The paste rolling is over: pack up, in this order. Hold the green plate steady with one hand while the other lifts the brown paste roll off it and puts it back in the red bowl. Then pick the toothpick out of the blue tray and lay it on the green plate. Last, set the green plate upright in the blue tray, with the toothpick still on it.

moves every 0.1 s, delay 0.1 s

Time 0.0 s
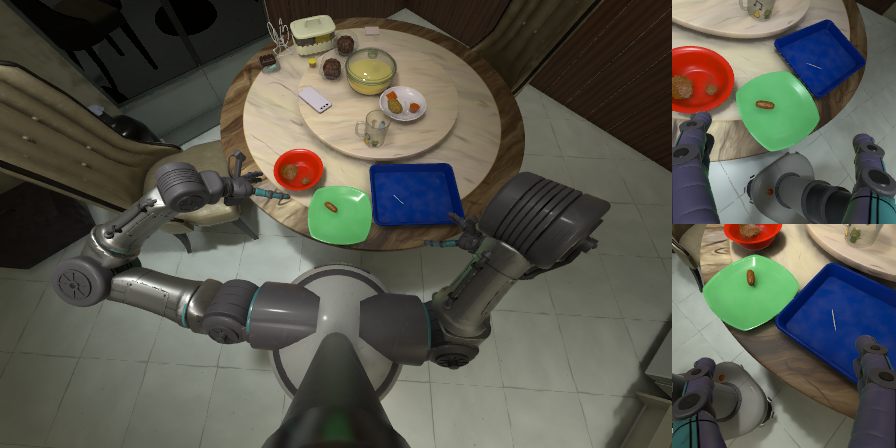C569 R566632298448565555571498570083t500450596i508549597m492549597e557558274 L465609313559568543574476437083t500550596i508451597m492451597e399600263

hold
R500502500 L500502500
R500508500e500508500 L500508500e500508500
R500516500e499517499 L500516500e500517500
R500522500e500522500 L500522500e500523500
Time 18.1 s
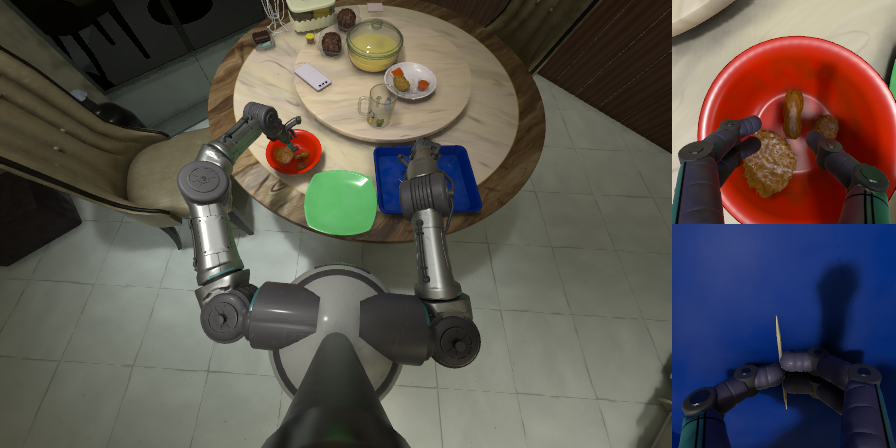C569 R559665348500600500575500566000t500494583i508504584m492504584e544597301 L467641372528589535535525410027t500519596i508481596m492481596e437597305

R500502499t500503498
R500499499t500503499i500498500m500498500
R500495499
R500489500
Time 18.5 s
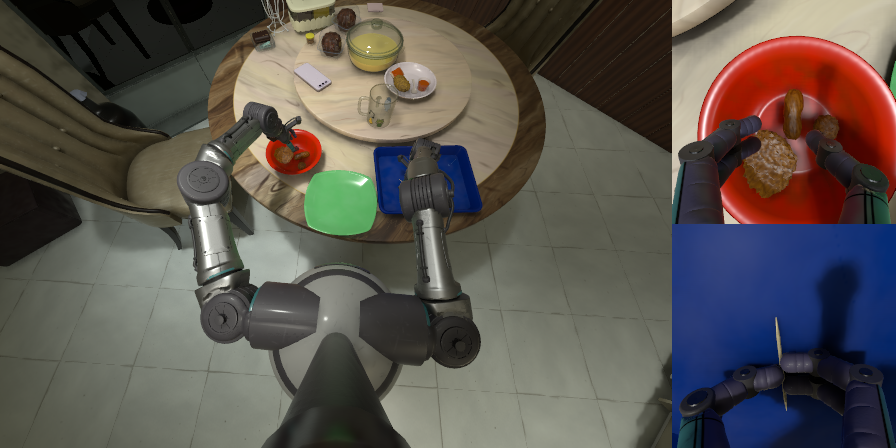C569 R559664348500600500575500566000t500494583i508504584m492504584e544596300 L467641372528589535535525410027t500519596i508481596m492481596e437597305

R500486500
R500486500t500503498i500497498m500497498
R500486500
R500491499
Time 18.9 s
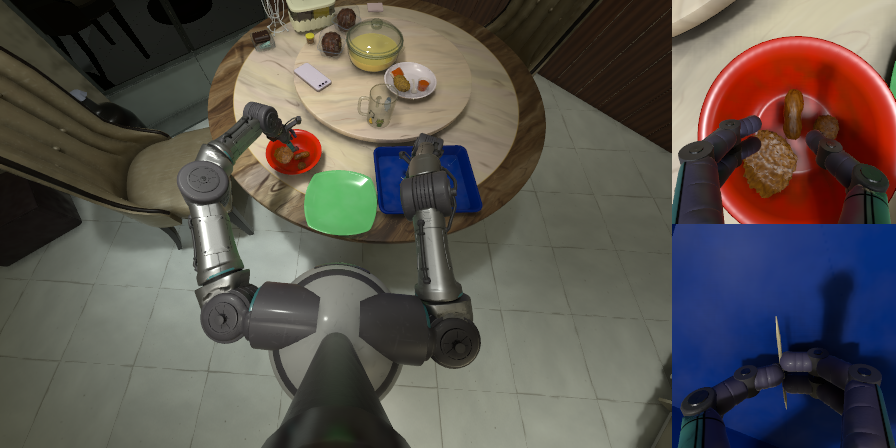C569 R559659348500600500575500566000t500494583i508504584m492504584e543593300 L467641372528589535535525410027t500519596i508481596m492481596e437597305

hold
hold
hold
R491489497500497500500
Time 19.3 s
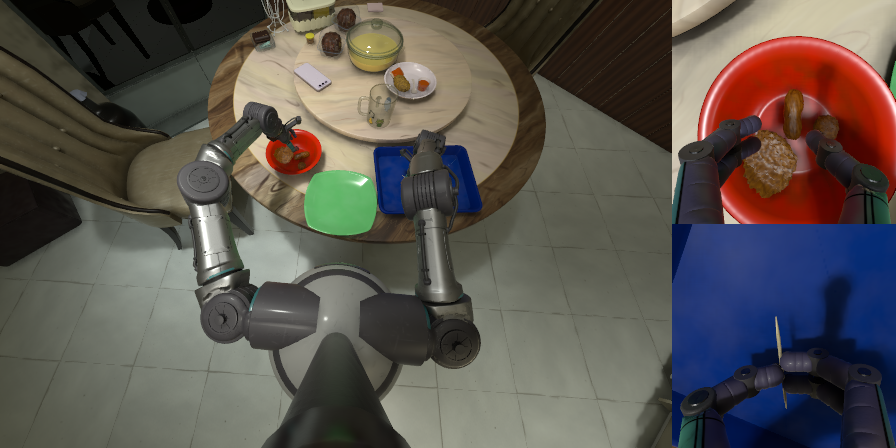C569 R559657348500600500575500566000t500494583i508504584m492504584e543592299 L467641372528589535535525410027t500519596i508481596m492481596e437597305

R481478493500493500500e488477491
R471479490500487500500e487473488
R465485488500483500500e487475487
R462491486500481500500e488479487
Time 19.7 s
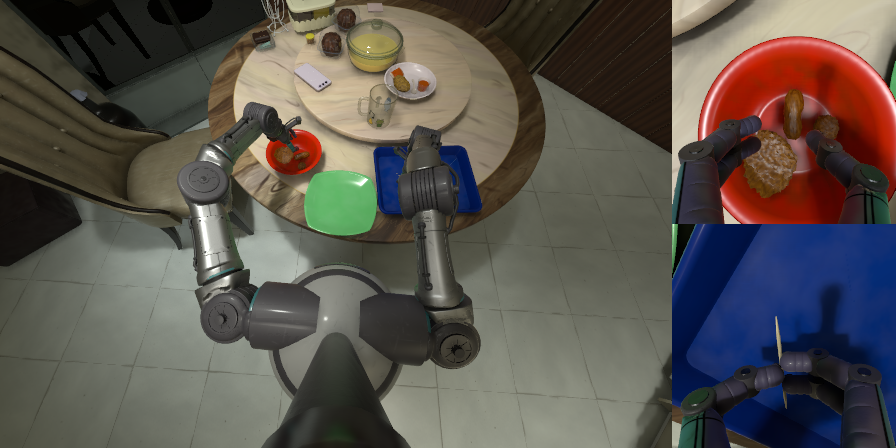C569 R549651345500600500565500576000t500494583i508504584m492503584e538583295 L467641372528589535535525410027t500519596i508481596m492481596e437597305

R461495486500481500500e489483488
R460497486500481501500e490487490
R460499486500481501500e491490491
R460501486500481500500e492493493
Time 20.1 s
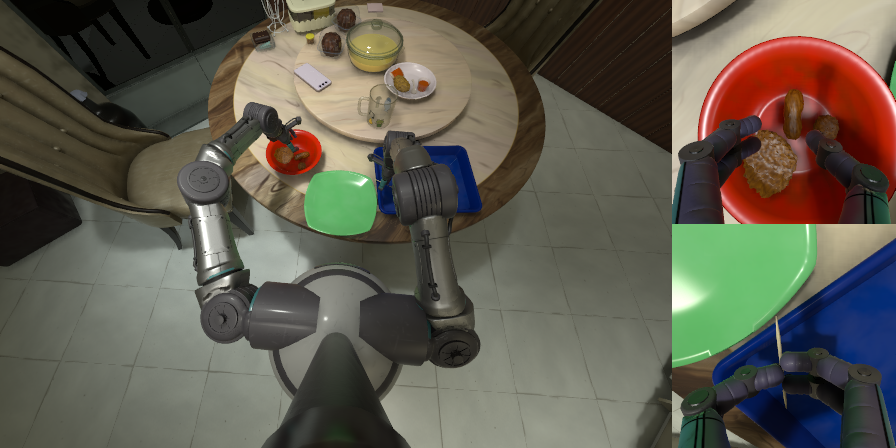C569 R532649339500600500541500591000t500494583i508504584m492503584e533576290 L467641372528589535535525410027t500519596i508481596m492481596e437597305

R461502486500481500500e493496495
R461505486500481500500e493499497
R462508486500482500500e493504500
R467516488500484500500e494510504
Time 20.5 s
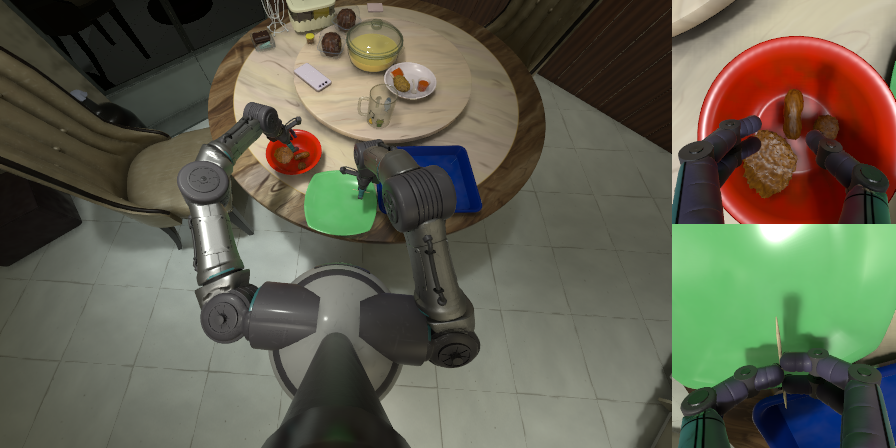C569 R515650332500600500514500599000t500494583i508504584m492503584e530576289 L467641372528589535535525410027t500519596i508481596m492481596e437597305

R474524491500487500500e495516508
R484526495e497517510
R492523497500498501500e500515509
R497518498e501512507
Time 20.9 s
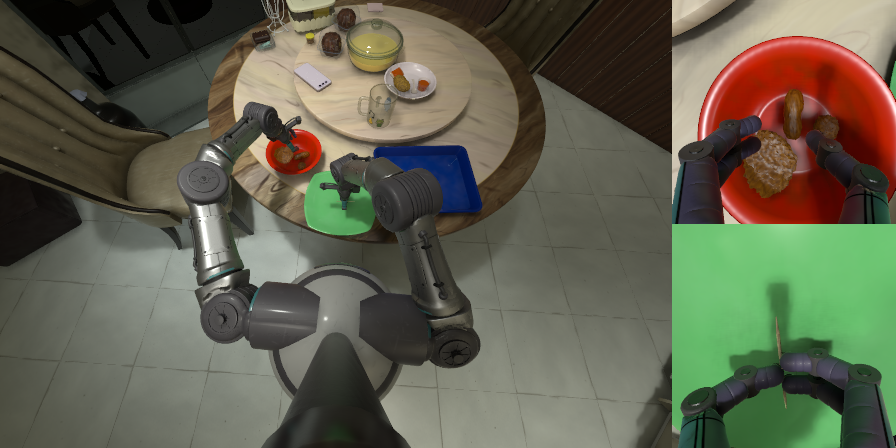C569 R506661329500600500498500600000t500494583i508503584m492503584e528583292 L467641372528589535535525410027t500519596i508481596m492481596e437597305

R499512499500500500500m500498500e503509505
R500506500t500501500i500499500m500499500e500505502
Rt500499500i500501500m500501500e500502501
hold
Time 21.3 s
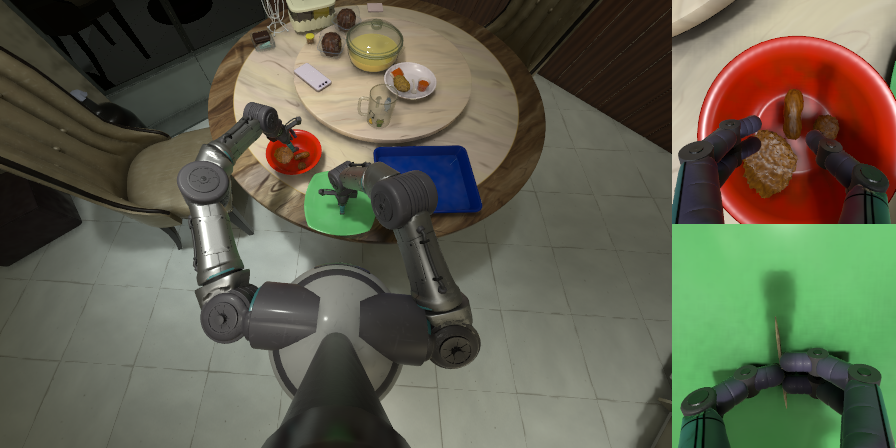C569 R505664329500600500498500600000t500494583i508504584m492503584e529585294 L467641372528589535535525410027t500519596i508481596m492481596e437597305

Rt500498500i500502500m500502500
Rm500502500
Rt500496500i500504500m500504500
Rt500494500i500507500m500506500
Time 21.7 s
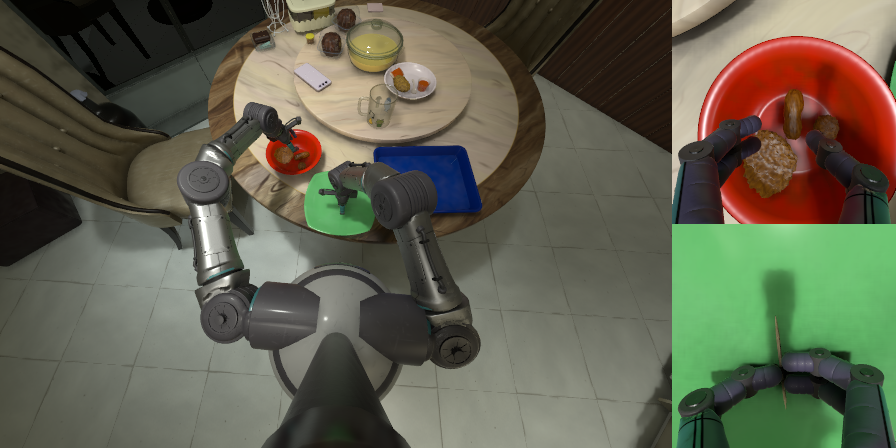C569 R505665329500600500498500600001t500493583i508505584m492505584e529585294 L467641372528589535535525410027t500519596i508481596m492481596e437597305

hold
Rt500496501i500504501m500504501
Ri500502501
Rt500499501
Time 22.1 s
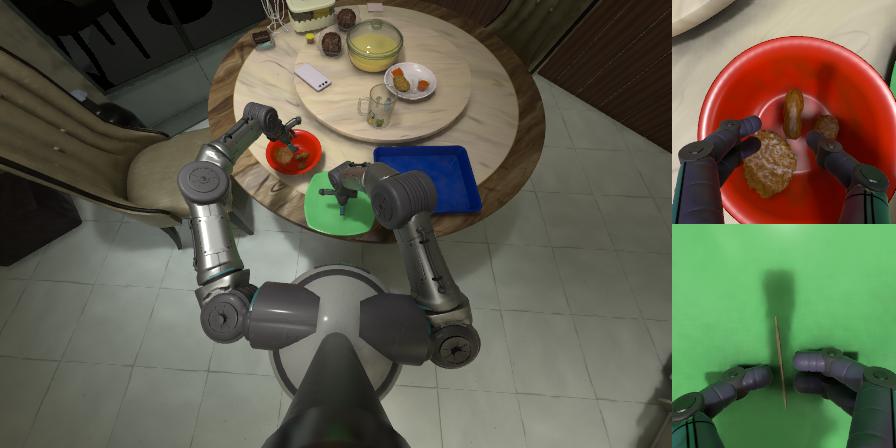C569 R505664329500600500498500600013t500487584i508511585m492511585e529585294 L467641372528589535535525410027t500519596i508481596m492481596e437597305

hold
Rm500502501
Ri500501501
hold
Ri500502501
R500499500 L500500498499499499500t500498500i500501500m500501500
R500491500 L500500491497495493500t500495500i500504500m500504500
R502482499i500501500 L499500482493489487500t500495500
R508472496t500501500i500500499 L499499475490485483500t500495500i500504500m500504500
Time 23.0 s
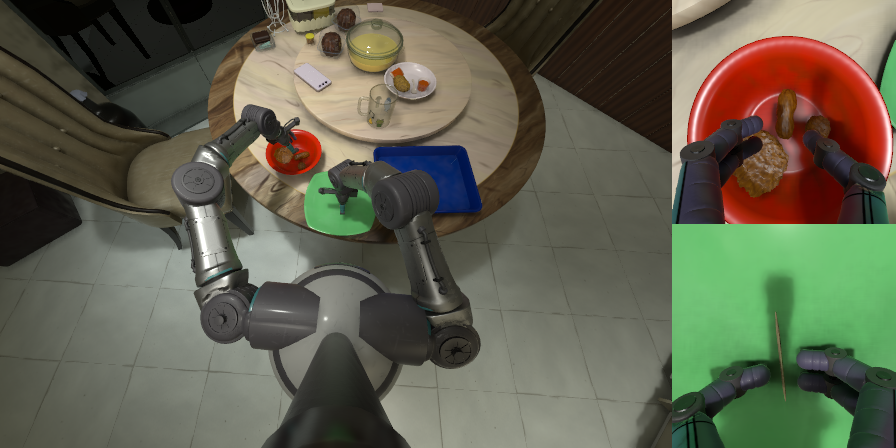C569 R506661329500600500498500600014t500487584i508513585m492512585e530582293 L467642368534588533545516412021t500516596i508483596m492483596e432597302

R518467493m500500499 L499500471488483481500i500504500m500504500
R531468489499500503500i500499500e532469488 L499501470486482481500t500499500i500501500m500501500
R541473485499500506500e545470486 L499501471485483481500t500490496i500507498m500507498
R548481482499500509500e553476484 L500500471484484481500t500499500i500501500m500501500
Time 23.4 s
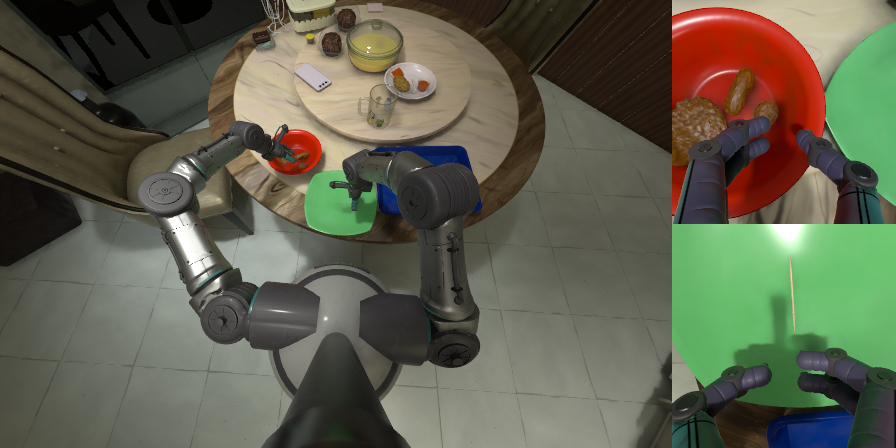C569 R518648324495600500498500600013t500488584i508512585m492512584e543570287 L467642356551581528566484427013t500512596i508487596m492487596e420596295

R551487480499500511500e558484482 L499501470483484481500t500497499i500502500m500502500
R552492480499500512500e561492480 L499502471482485482500t500504502i500499501m500499501
R552495480499500512500e561500477 L499502471481486483500i500500501
R552497481499500512500 L499503471479486483500
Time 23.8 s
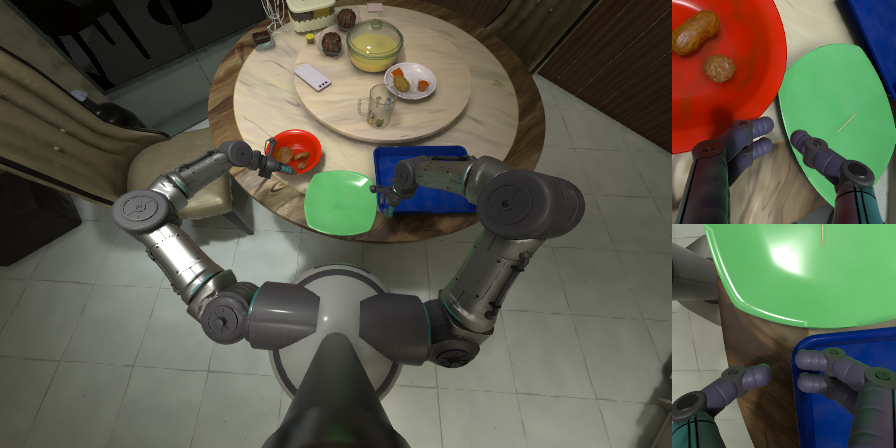C569 R540644316478598498498501600013t500488584i508512585m492512584e569566279 L467642343566572521571448452011t500511596i508488596m492488596e411599287

R552498481499500512500 L499505471479487483500
R553499480499500512500 L499509473478488484500e486514483
R553499480499500512500 L499513475478489485500e489516486
R552499481498500512500 L499516479480491487500
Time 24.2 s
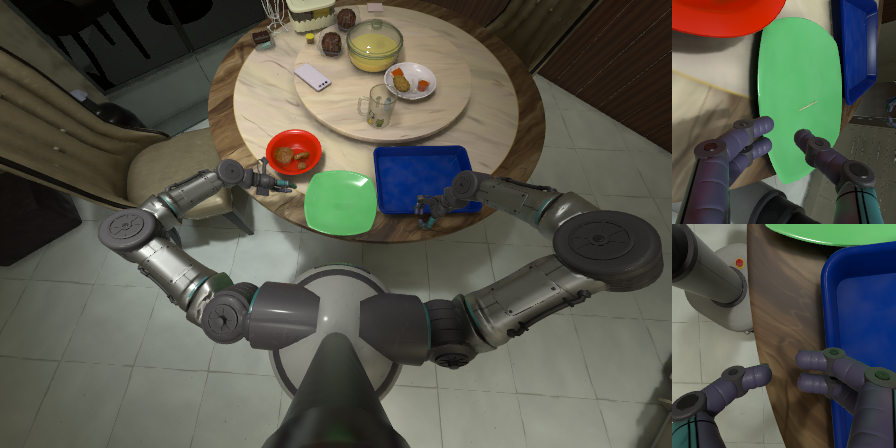C569 R563643308460592497498502600013t500488584i508512585m492512584e591573264 L467646331580559514561422486012t500512596i508488597m492488597e405605280

R552499481498500512500 L499518483484494490500
R552500480499500512500 L500512491490497495500
R548500481499500511500 L500504497
R530500488499500507500
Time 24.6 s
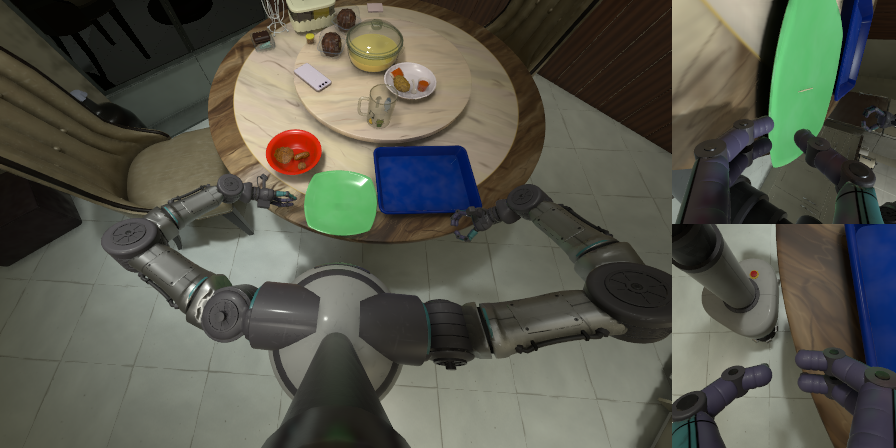C569 R585643300444583495497504600013t500488584i508512585m492512584e602584252 L467651326584553510553415503012t500512596i508488597m492488597e404608278

R510500496
hold
hold
L507512501
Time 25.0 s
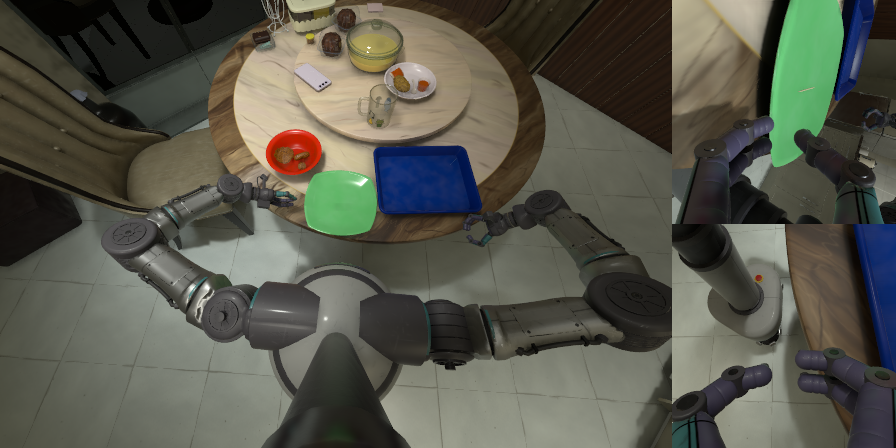C569 R587643299442582495497504600013t500488584i508512585m492512584e603585251 L467651326584553510553415503012t500512596i508488597m492488597e404608278

L514523502
L517521503
L516513502
L514507501
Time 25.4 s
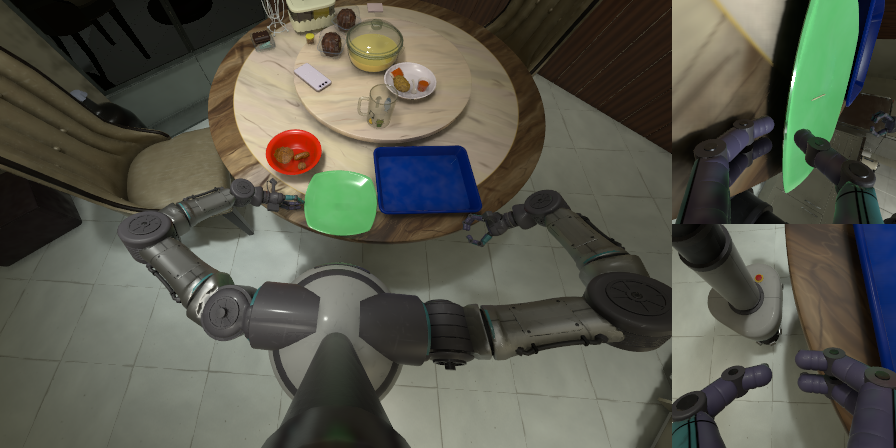C569 R587643299443582495497505600013t500488584i508512585m492512584e603585251 L474659328584553510553415503012t500512596i508488597m492488597e408610284

L511504501
L506503501
L502502500m500498501
L501501500500500499500i500498500
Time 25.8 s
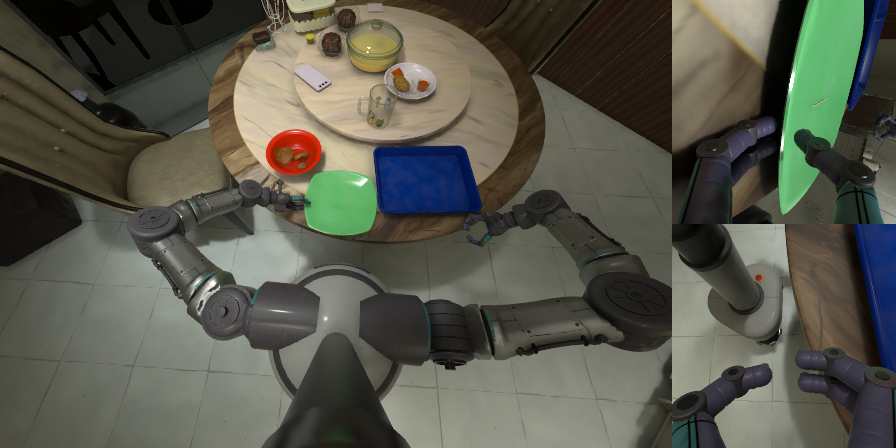C569 R587643299443582495497504600013t500488584i508512585m492512584e603585251 L477660328584554510554416502010t500512596i508490596m492491596e409611286

Lt500498500i500500501m500499502
Lt500494500i500504501m500503501
L500502500m500503501
Lt500494500i500505500m500505500
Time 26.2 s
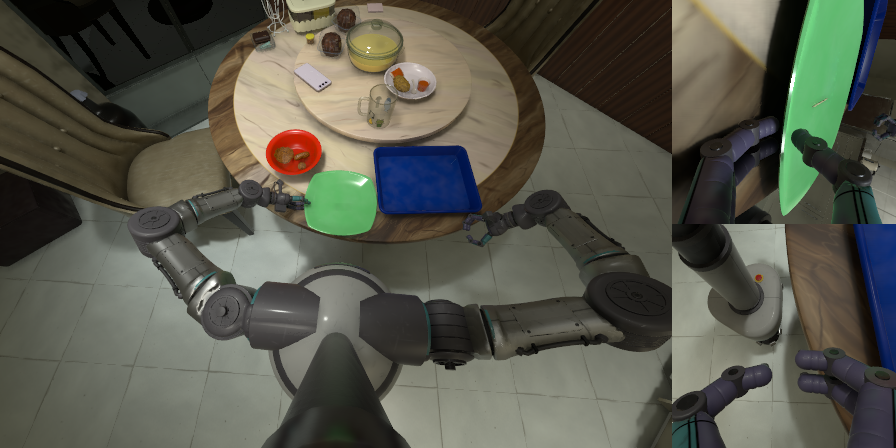C569 R587643299443582495497505600013t500488584i508512585m492512584e603585251 L477660328584553510553415503003t500508596i508493597m492494597e409611286

Lt500497500i500506500m500505500
Lt500489494i500508496m500507496
Lt500477483i500517489m500517489
Lt500469470i500524480m500524481
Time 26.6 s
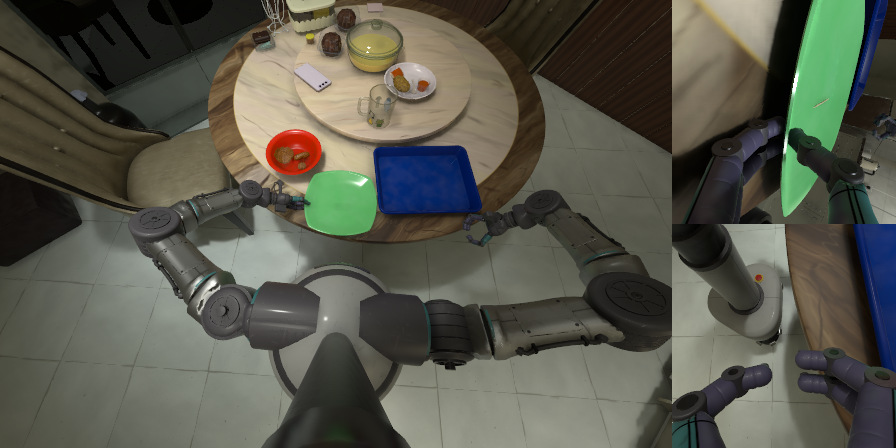C569 R587643299443582495497505600013t500488584i508512585m492512584e603585251 L477660328584553510553415502000t500505596i508496596m492496596e409611286

Li500525481
L500499499500500499500t500471472i500525481m500525481
L499496498500500494500t500472473
L497493497501501488500t500472474
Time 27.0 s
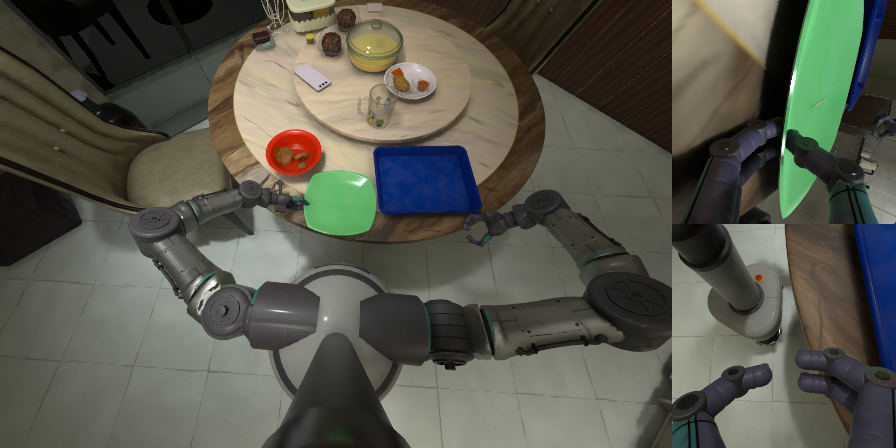C569 R587643299443582495497505600013t500488584i508512585m492512584e603585251 L477660328586550510550413503000t500504595i508496596m492496596e409612285

L496491497502501485500
L497489497501500485500
L498484498501500489500
L499479499501500493500t500471472m500524482
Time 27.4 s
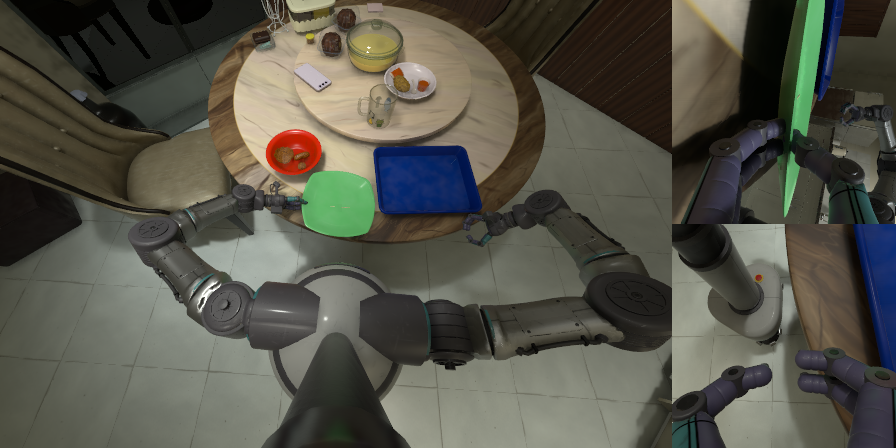C569 R587643299443582495497505600013t500488584i508512585m492512584e603585251 L476655327594532510532405500000t500505595i508497596m492497595e407616282

L500474500500500495500
L500473500500500497500
L500483500
L500494500
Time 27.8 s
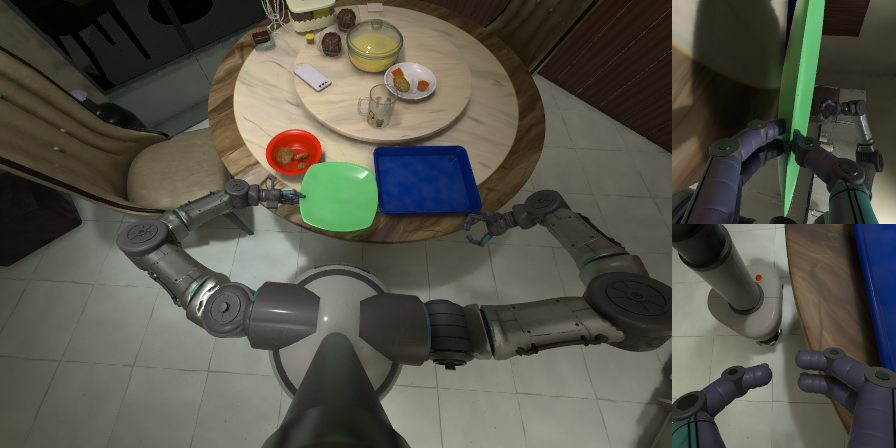C569 R587643299443582495497504600013t500488584i508512585m492512584e603585251 L476645327596527510528404500000t500505595i508497596m492497595e405613280

hold
hold
L512498502
L525496506500499499500e509504513
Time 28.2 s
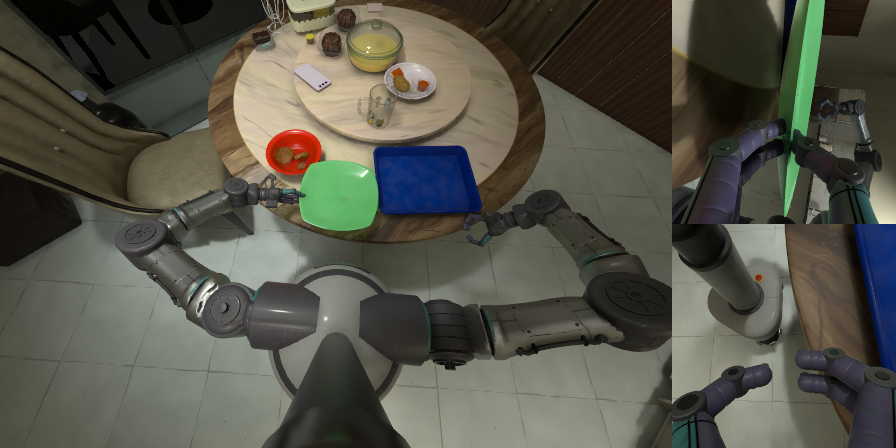C569 R587643299443582495497504600013t500488584i508512585m492512584e603585251 L478645327596528510528404500000t500505595i508497596m492497595e406612281

L535496508
L540496509500498498500
L543497510
L543498511501498499500
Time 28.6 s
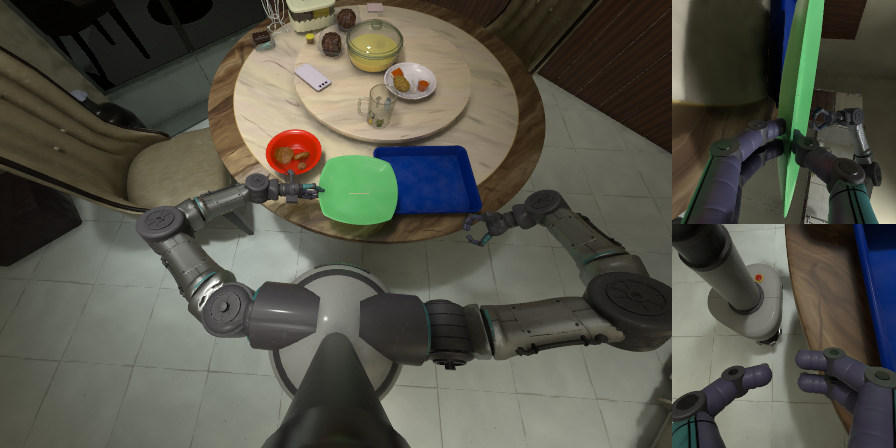C569 R587643299443582495497505600013t500488584i508512585m492512584e603585251 L494643331596526512526403500000t500505595i508497596m492497595e414614291

L543499511501498499500
L543500510500498498500
L544500510
L544500510500498499500
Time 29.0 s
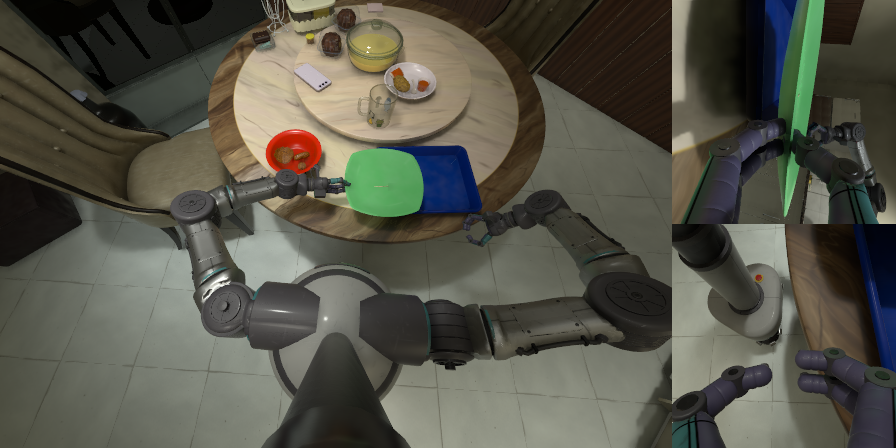C569 R587643299443582495497505600013t500488584i508512585m492512584e603585251 L513643336596524514524403500000t500505595i508497596m492497595e427616301

L543500510500498498500
L543501511
L543502511501498499500
L543503510501498499500
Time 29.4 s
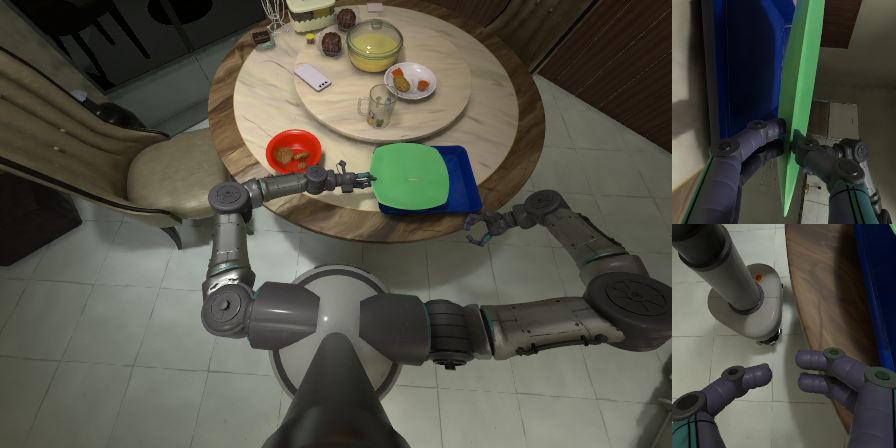C569 R587643299443582495497505600013t500488584i508512585m492512584e603585251 L534644342596522517523403501000t500505595i508497596m492497595e445619307

L543504510500498498500
L541505510
L534505508500499499500
L526505506501499499500
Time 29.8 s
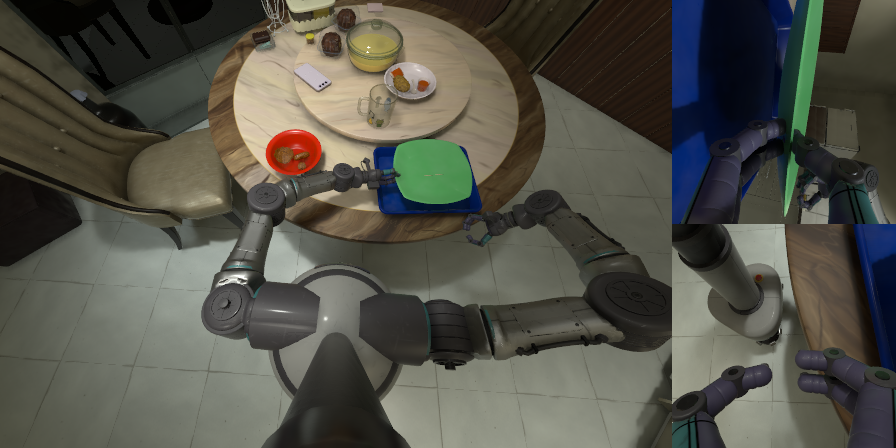C569 R587643299443582495497505600013t500488584i508512585m492512584e603585251 L549646346596521518521402501000t500505595i508497596m492497595e464622307

L514503503i500524483m500524483
L504500501500499500500
L500499500
hold
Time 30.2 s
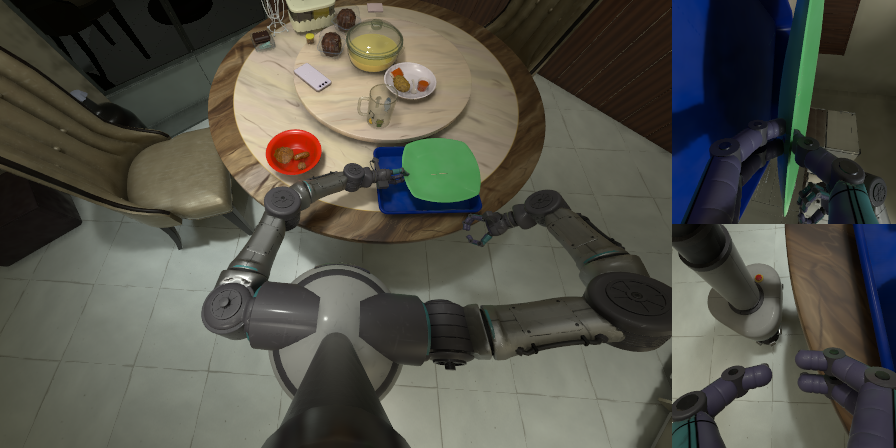C569 R587643299443582495497505600013t500488584i508512585m492512584e603585251 L553647347596521520521402501000t500505595i508497596m492497595e469623306

L500501500
L500507499499500506500
L499513499498499512500
L499514500497499514500
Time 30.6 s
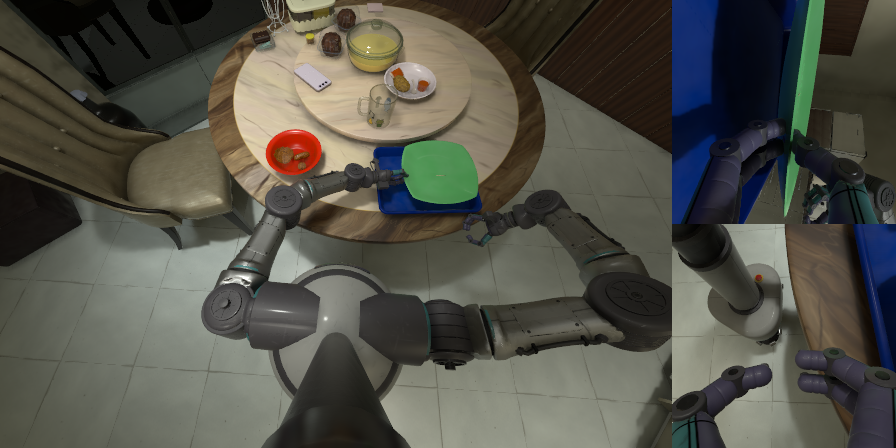C569 R587643299443582495497505600013t500488584i508512585m492512584e603585251 L553650346593530520530405503000t500505595i508497596m492497595e470620306

L500512500497499514500
L500511500497500514500
L500510500498500514500
L500509500498499514500
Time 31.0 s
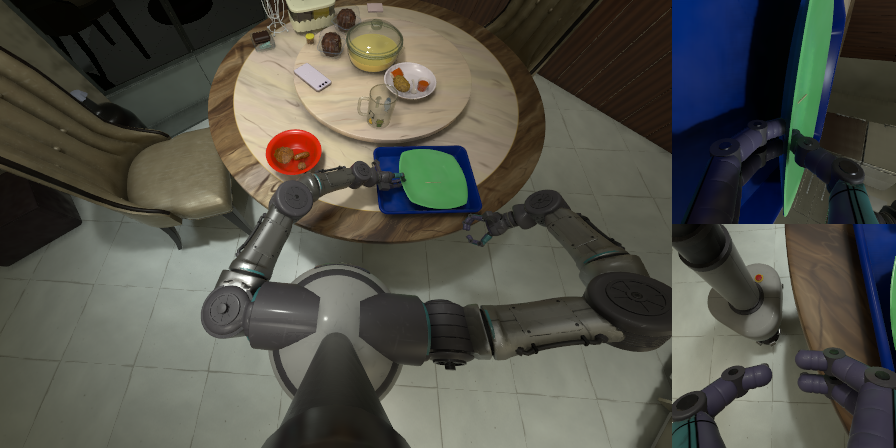C569 R587643299443582495497505600013t500488584i508512585m492512584e603585251 L553655347585549518549413507000t500505595i508497596m492497595e477614305

L500508500497499514500
L500507500497500513500
L501506500498500511500t500477481i500520487m500520487
L501503500499500507500t500491495i500508496m500508496
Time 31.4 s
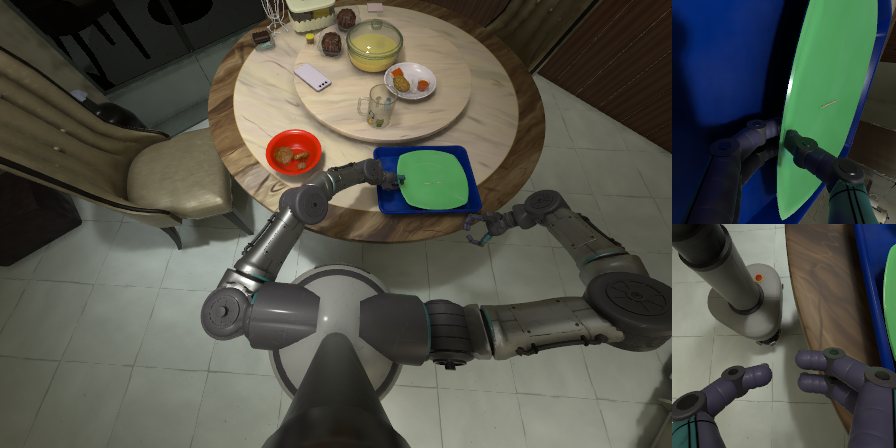C569 R587643299443582495497505600013t500488584i508512585m492512584e603585251 L553659347574565517564424511000t500504594i508496597m492496596e485612302

Lt500501501i500501500m500501500
Lt500502501i500500499m500500499
Li500500499m500500499
Lt500501499i500500499m500500499
Lt500503499i500498499m500498499
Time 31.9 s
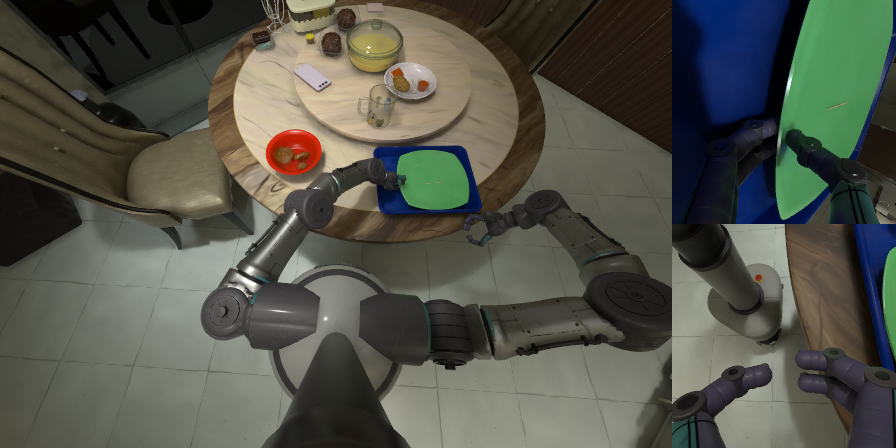C569 R587643299443582495497505600013t500488584i508512585m492512584e603585251 L553659347572567516566426511002t500507595i508493597m492493596e486612301

Lt500505500i500497500m500496500
Li500497500m500497500
Li500497500m500497500
Lt500501501i500497500m500498500
Lt500501501
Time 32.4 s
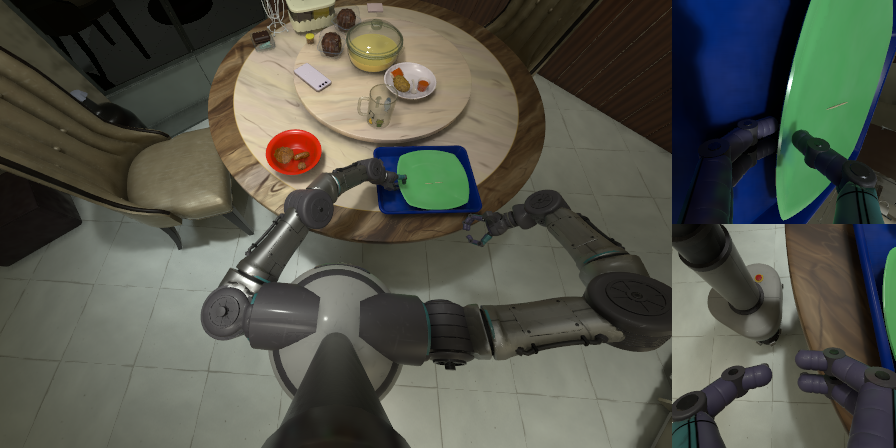C569 R587643299443582495497505600013t500488584i508512585m492512584e603585251 L553659347572567516566426511011t500512596i508489596m492489596e486612301

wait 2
L495497499t500501500
L490494498m500499500e484486509
L488489498
L488484497
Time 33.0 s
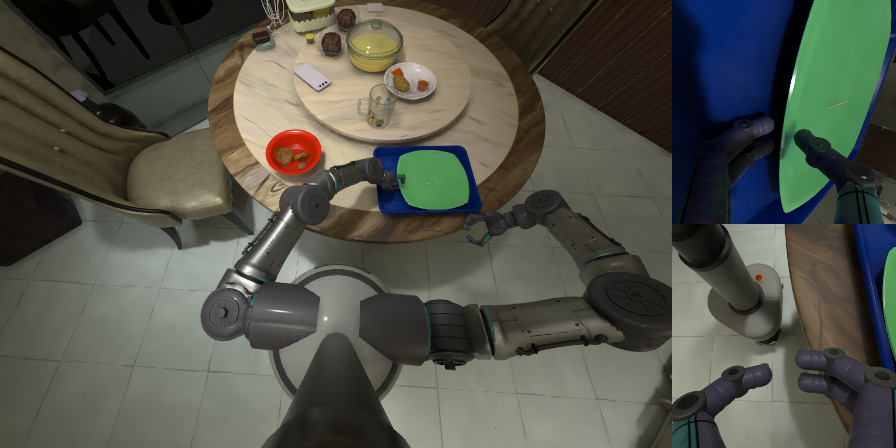C569 R587642299443582495497505600013t500488584i508512585m492512584e603585251 L550657346572567516566426511012t500512596i508488596m492489596e481607304

L487477496
L486471497t500502500i500498500m500498500
L481470496t500506500i500494500m500494500
L475470494t500509500i500491500m500491500
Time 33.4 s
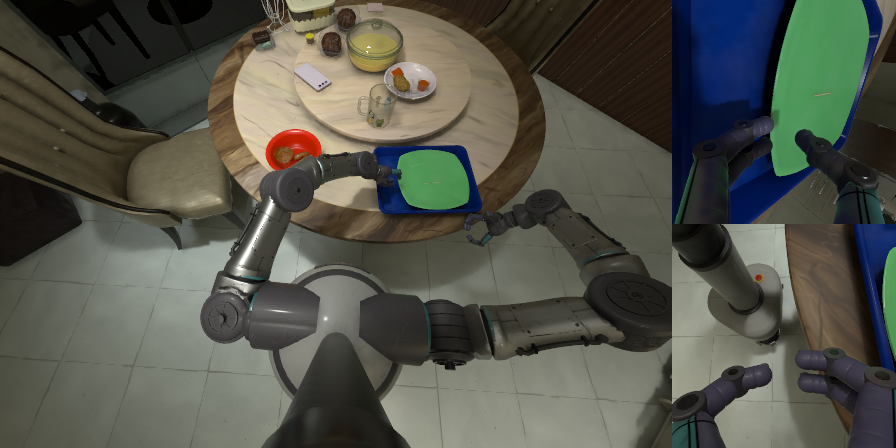C569 R587642299443582495497505600013t500488584i508512585m492512584e603585251 L544647345572567517566426511014t500513596i508488596m492488596e473594305

L472470494t500511500i500489500m500489500
L474473494500500500500t500509500i500491500m500491500
L484484496
L494494498
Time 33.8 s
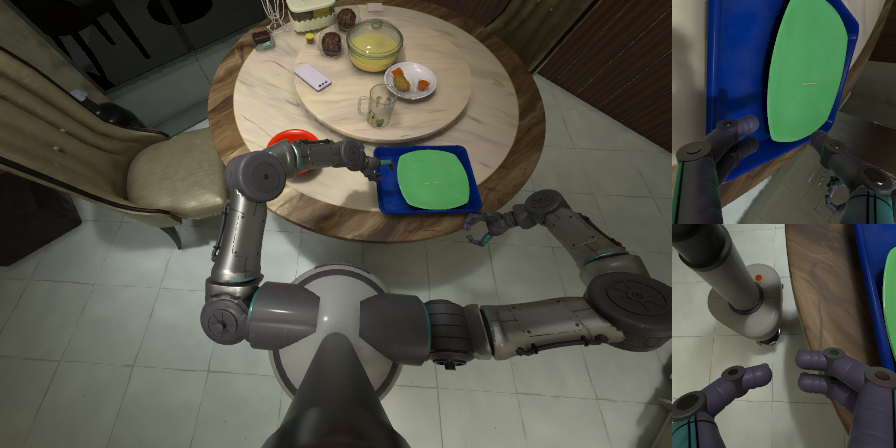C569 R587642299443582495497505600013t500488584i508512585m492512584e603585251 L533635342573567517566426511036t500525596i508477597m492477596e463583303

L499499500t500501500
hold
hold
hold
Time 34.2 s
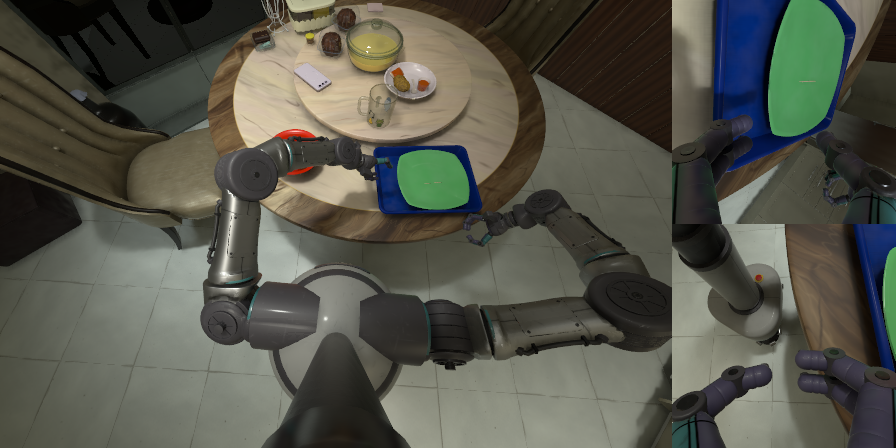C569 R587642299443582495497505600013t500488584i508512585m492512584e603585251 L533635342572567517566426511039t500526596i508475596m492475596e462583303

hold
hold
hold
hold
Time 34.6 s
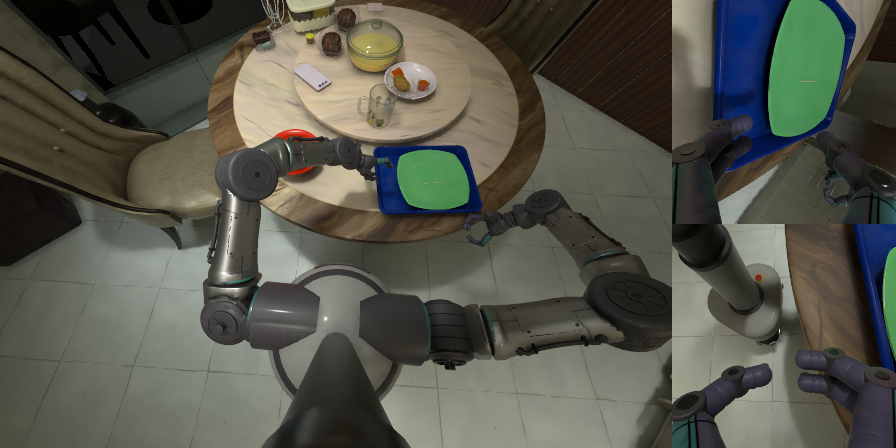C569 R587642299443582495497505600013t500488584i508512585m492512584e603585251 L533635342572567517566426511039t500526596i508475596m492475596e462583303

hold
hold
hold
hold
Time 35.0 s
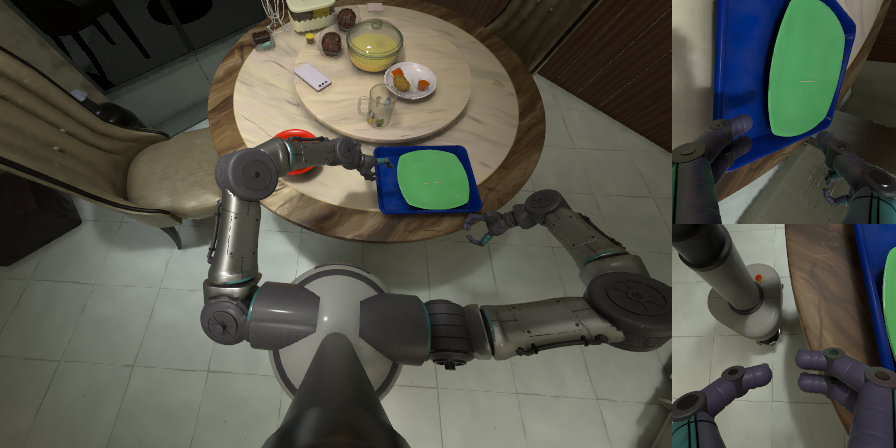C569 R587642299443582495497505600013t500488584i508512585m492512584e603585251 L533635342572567517566426511039t500526596i508475596m492475596e462583303

done
